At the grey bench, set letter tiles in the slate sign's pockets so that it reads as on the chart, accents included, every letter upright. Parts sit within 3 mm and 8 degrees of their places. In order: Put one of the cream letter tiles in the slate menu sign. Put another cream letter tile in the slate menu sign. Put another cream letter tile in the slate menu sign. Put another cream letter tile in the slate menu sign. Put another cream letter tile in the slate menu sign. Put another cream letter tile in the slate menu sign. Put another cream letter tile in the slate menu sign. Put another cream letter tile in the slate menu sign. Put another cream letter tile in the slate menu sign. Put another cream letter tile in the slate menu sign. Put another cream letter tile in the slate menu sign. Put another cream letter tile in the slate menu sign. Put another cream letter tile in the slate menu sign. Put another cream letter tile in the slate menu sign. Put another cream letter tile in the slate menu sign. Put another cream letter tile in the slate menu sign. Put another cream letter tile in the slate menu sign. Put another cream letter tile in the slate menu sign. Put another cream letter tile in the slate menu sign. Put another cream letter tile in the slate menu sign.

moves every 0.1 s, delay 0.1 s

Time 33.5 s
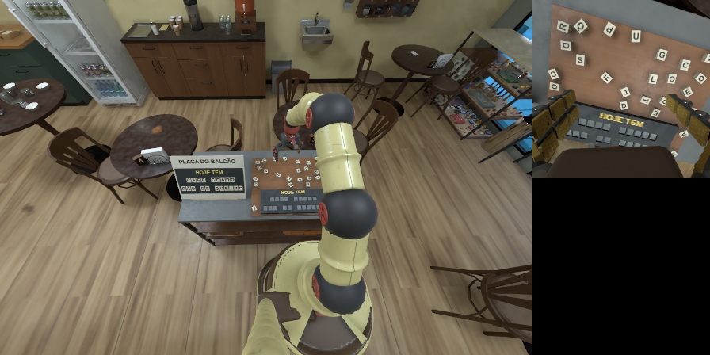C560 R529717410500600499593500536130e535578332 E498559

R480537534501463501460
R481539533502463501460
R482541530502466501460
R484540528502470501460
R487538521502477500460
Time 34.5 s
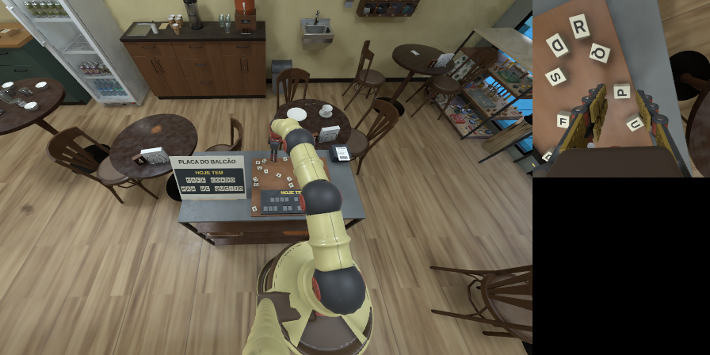C561 R515752435500600499527501596042e527622348 E498559

hold
hold
R502506500
R502513500
R502516499
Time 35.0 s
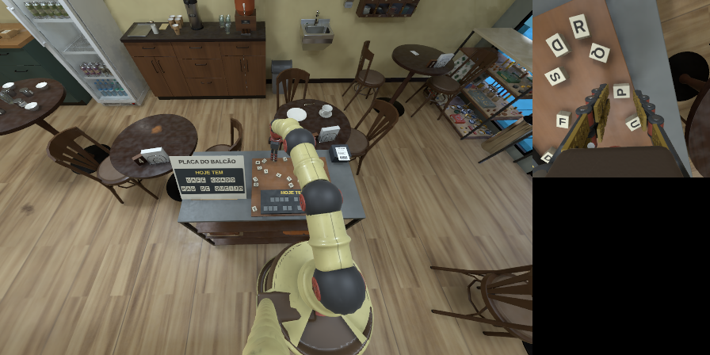C561 R515753436500600500528500596039e527623349 E498559

R501512499501500500488
R501506499
hold
hold
hold
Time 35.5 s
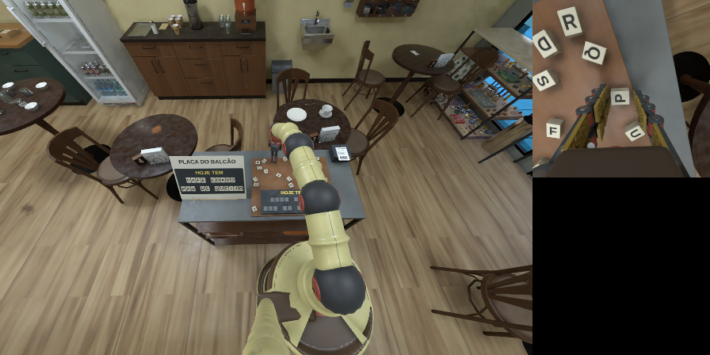C561 R515759436500600500528500596039e527628349 E498559

hold
hold
hold
R501496498500500500496
R501486498
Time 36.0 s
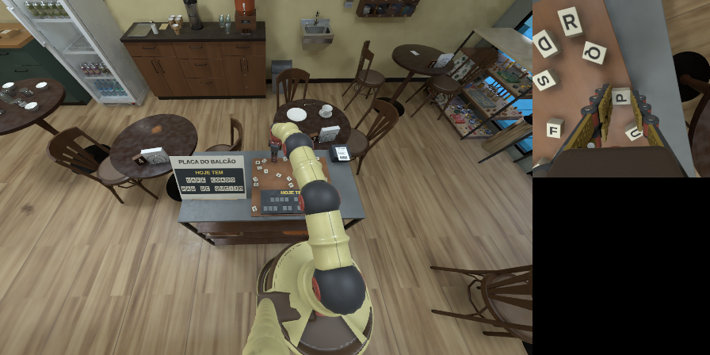C561 R515759436500600500528500596029e527628349 E498559

R501477497500502500500
R500476489500509501500
R498485476499518501500
R495490463499530500500
R492491453499540500500
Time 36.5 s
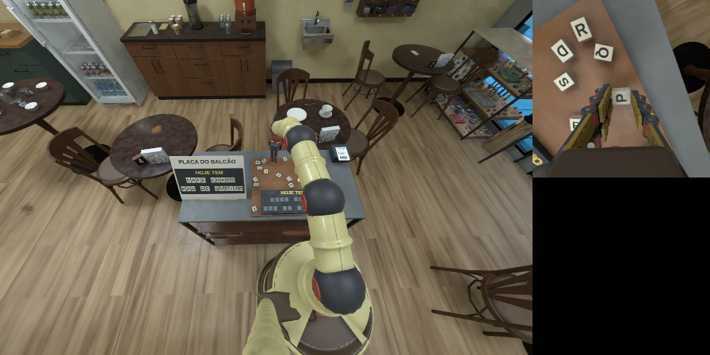C561 R514751429499600500545500589029e527617347 E498559

R491492445499547500500
R491493441499550500500
R491495441498552500500
R491496441498552501500
R491497441499552501500
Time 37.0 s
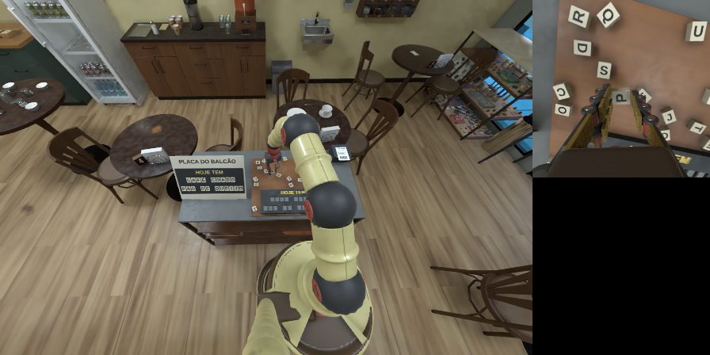C560 R508748401500600500598500521029e523597338 E498559

R491497440499552501500
R491498440498552500500
R490498441498551500500
R490500441499551500500
R491501441499551501500
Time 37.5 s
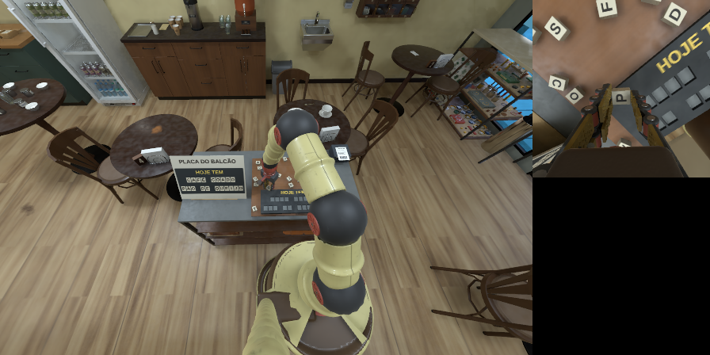C560 R502748370500600500574500432029e517584327 E498559

R492501444499548501500
R493502451499543501500
R495504463499533500500
R497506475499523500500
R499503488499512500500
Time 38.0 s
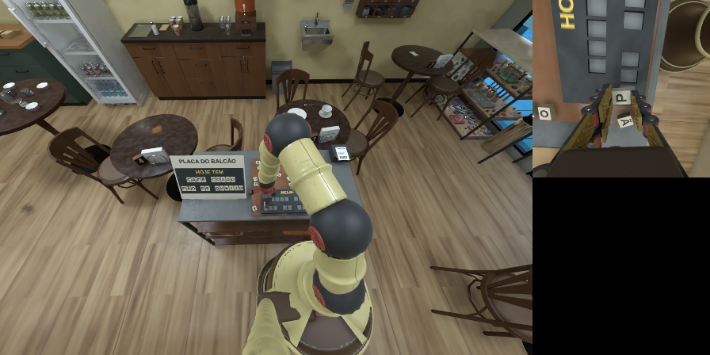C560 R498750346500600500508500400029e510580319 E498559

hold
R501498499
hold
hold
hold
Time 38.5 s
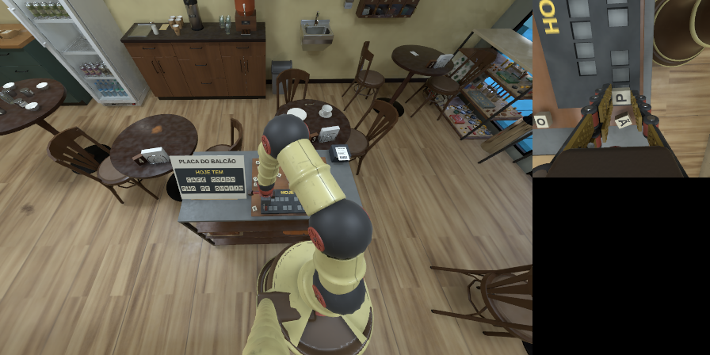C560 R498751344500600499501499400029e509580318 E498559

R501503499
R501507499
R501510499
R501509499
R501505499
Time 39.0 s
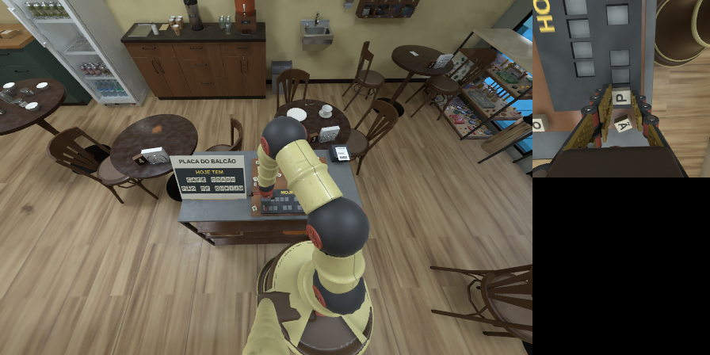C560 R498754344500600499501499400029e509583319 E498559

hold
hold
hold
hold
R501499499500500500510
R501499499500500500506
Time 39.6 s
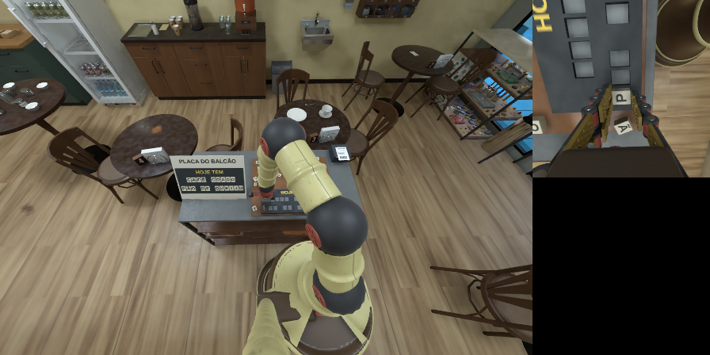C560 R498755344500600499501499400029e508584320 E498559

hold
hold
hold
hold
R501493499
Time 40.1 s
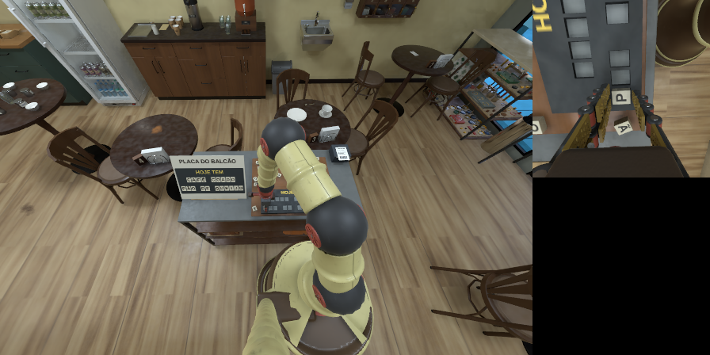C560 R498755344500600499501499400035e508584320 E498559

R501485499
R496479499501497501500
R487480498500491501500
R474486496500485500504
R463493496500479500500
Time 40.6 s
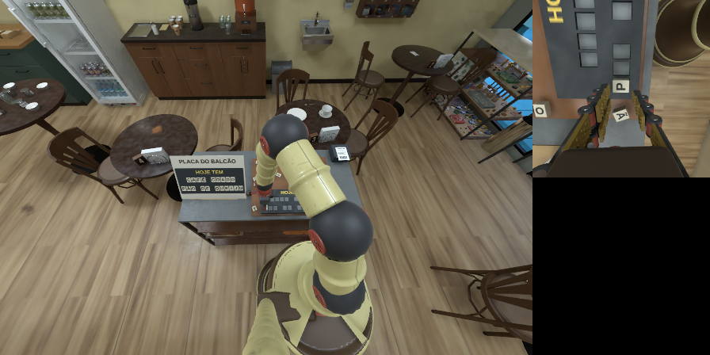C560 R493748344499600500510500400035e508579317 E499559

R462502496499479500500
R471509498499483500500
R484510498500490500500
R495504498500496501500
hold
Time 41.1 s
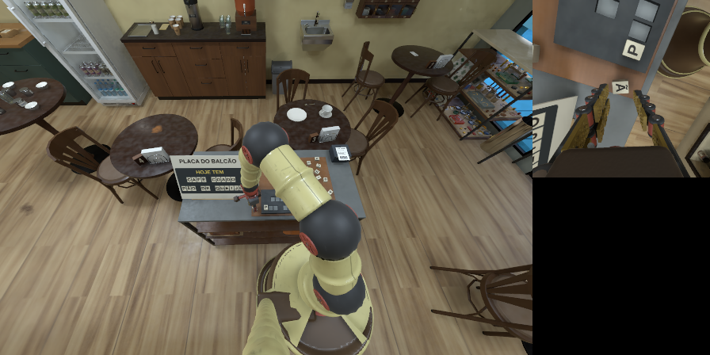C560 R480751343501600499537499407040e499582314 E499559

R502498499
hold
R500503500
R501510500501500500500
R502515500
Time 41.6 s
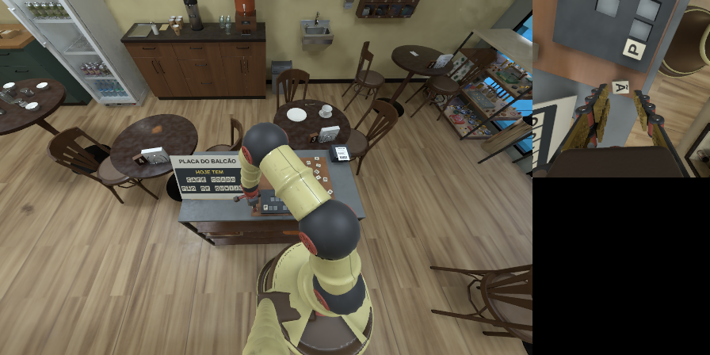C560 R479752343500600499538499407040e497583315 E498559

R502515499
R502510499500499500487
hold
R501499499
hold
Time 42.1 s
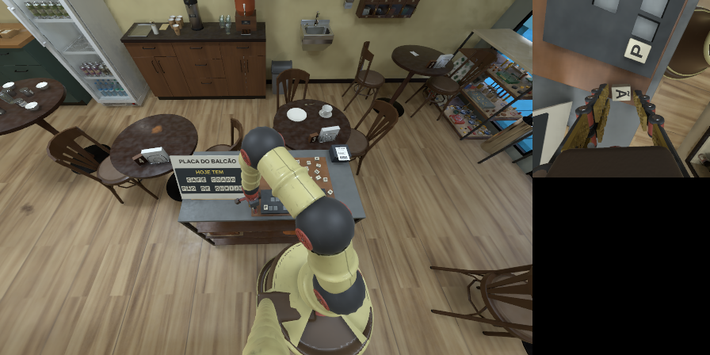C560 R480758343500600499538499408039e496588317 E498559

hold
hold
R501492499
R501481499501500500496
R502476500501496500500
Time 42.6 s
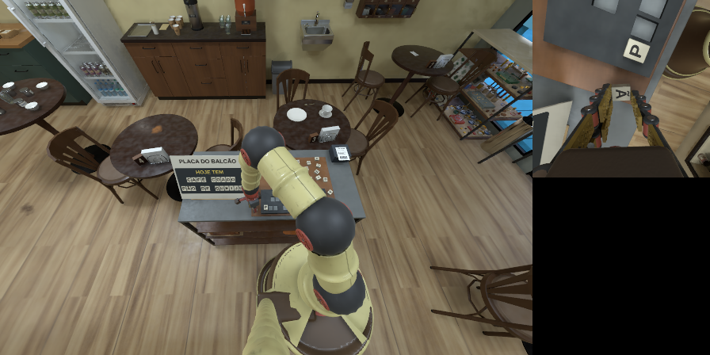C560 R480756343500600499538499408029e496588316 E498559

R506481499500488500500
R510488499499476500500
R513492500499465500500
R516493501500458500500
R518494500500453500500
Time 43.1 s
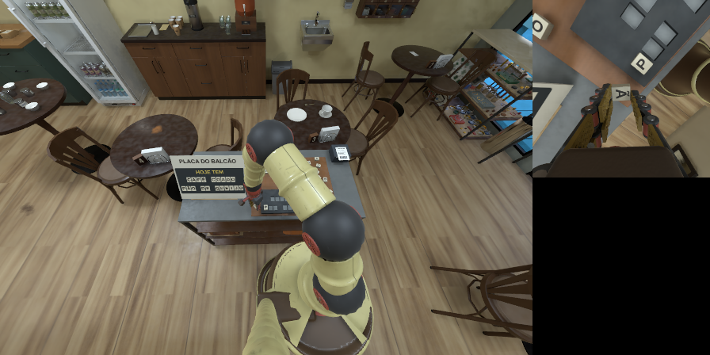C560 R484749343500600499572499431029e500581314 E498559

R518494500500451500500
R518495500500450500500
R518497499500450500500
R519498499500450500500
R518498500501450500500
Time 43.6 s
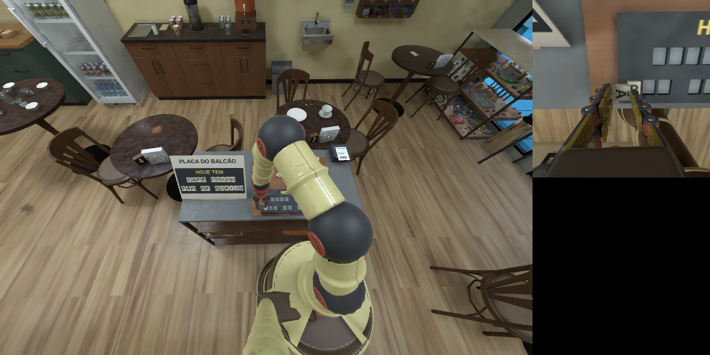C560 R493748343500600499599501514029e506578315 E498559

R518498501501450500500
R518499500500449500500
R519500500500449500500
R518501500501452500500
R516502500501456500500
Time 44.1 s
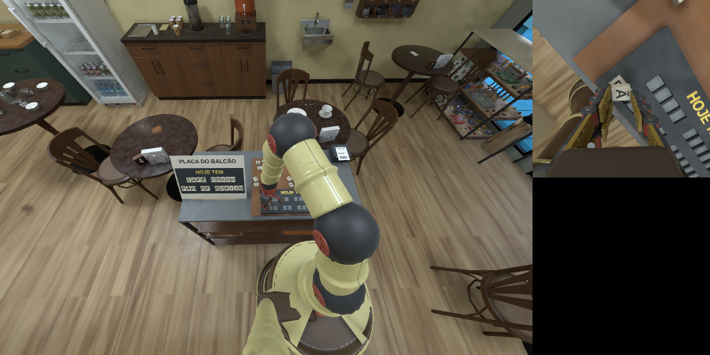C560 R502748344499600499548501587029e513578316 E498559

R513503499500463500500
R510505499500473500500
R506505499501484500500
R503502499501493500500
hold
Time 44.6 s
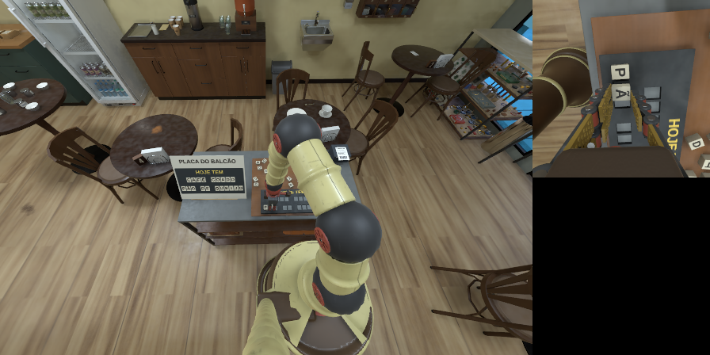C560 R506751344500600499500501600029e516580318 E498559

R501498499
hold
R501500499
R500504499
R500508500
R500510499
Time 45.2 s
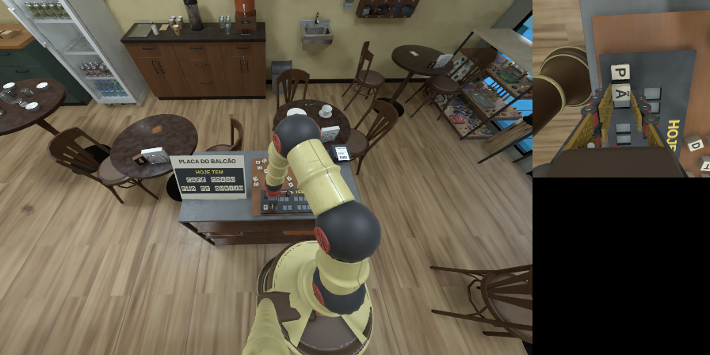C560 R506752344500600499499501600029e516581319 E498559

R501508499
hold
hold
hold
hold
R501498499500500500510
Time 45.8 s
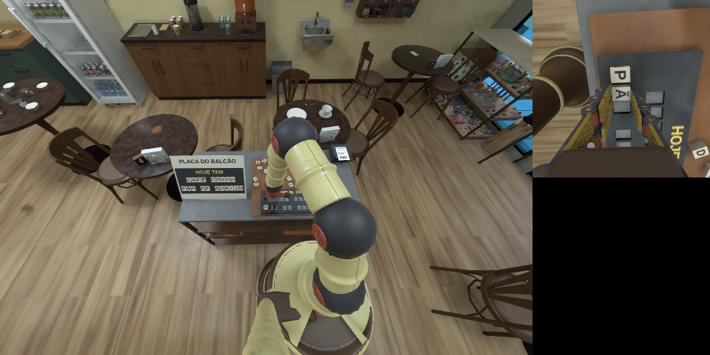C560 R506755344500600499499501600029e515584320 E498559

R501498499500500500506
hold
hold
hold
hold
R501497499
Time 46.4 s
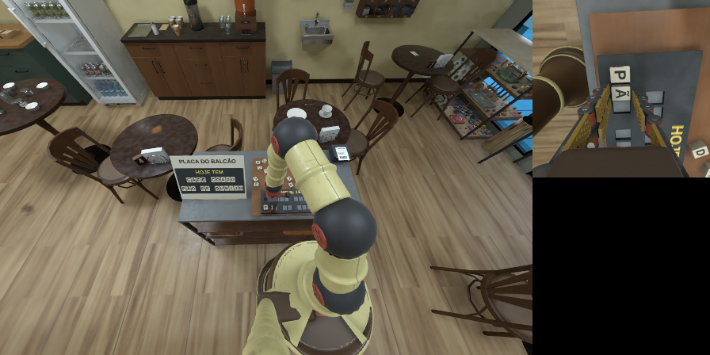C560 R506755344500600499499501600035e515584320 E498559

R501489499
R500482500500501500500
R496481506500508500500
R492486514500517501504
R486490525500528501500
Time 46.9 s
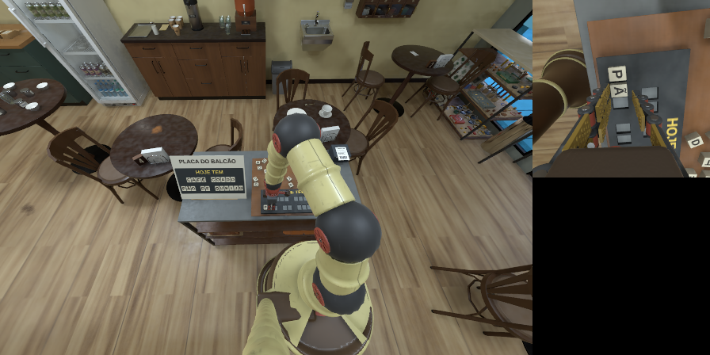C560 R505749346500600499507501600036e515580318 E498559

R481494532499538502500
R477495539499544502500
R476497540498547502500
R476498540498548502500
R477499539499547502500
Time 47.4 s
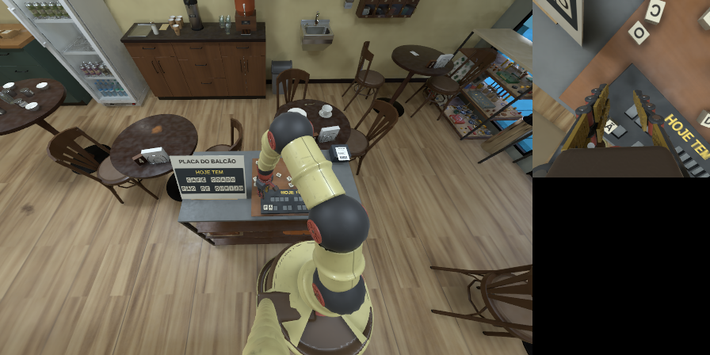C560 R494747365497600498573504568040e513582322 E498559

R478501537499544502500
R480503533498540503500
R485506525499531502500
R491507517500521501500
R496504507500510501500
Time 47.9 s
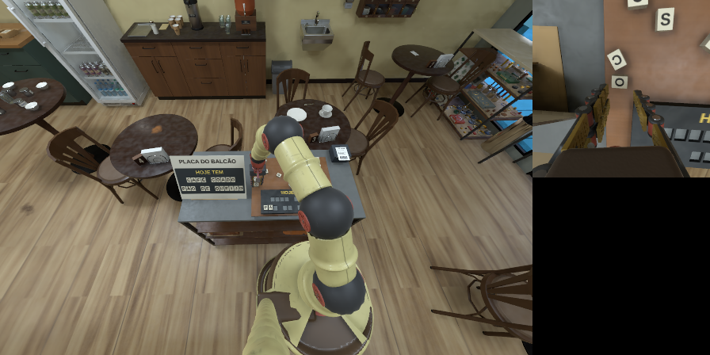C561 R484750382494600499600506505040e509591329 E498559

hold
R501498499501500501500
hold
R501500499
R501506499
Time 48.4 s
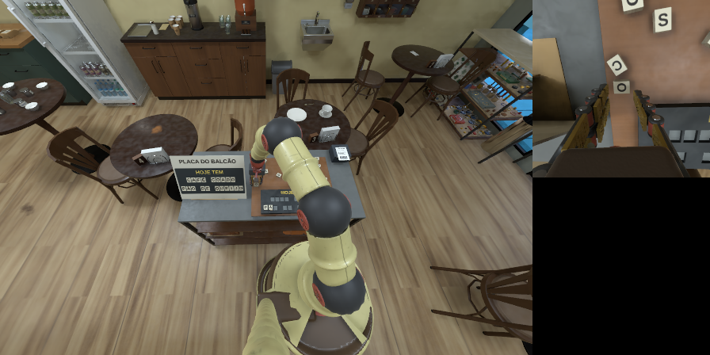C560 R483751384493600499600507499040e509593330 E498559

R501512499501500500500
R501515499
R501513499501500500487
R501507498
R501501498
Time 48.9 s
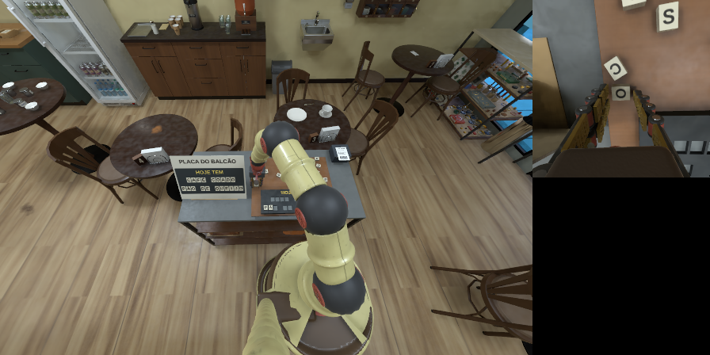C560 R483758383493600500600507499039e508598332 E498559

Re498503508
hold
hold
R501497499
R501487499500500500496
